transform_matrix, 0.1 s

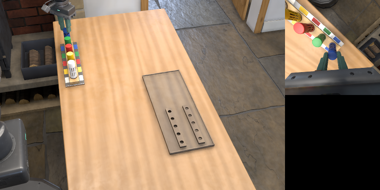R 411 488 117, 0 0 -100, -69 73 0, 24. Base. Camera 359 -895 1040, 20 68 -71, 96 -28 0
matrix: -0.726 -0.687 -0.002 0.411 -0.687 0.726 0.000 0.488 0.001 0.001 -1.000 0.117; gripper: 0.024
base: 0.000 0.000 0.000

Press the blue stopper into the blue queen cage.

matrix: -0.726 -0.687 -0.001 0.411 -0.687 0.726 0.001 0.488 0.000 0.002 -1.000 0.111; gripper: 0.001
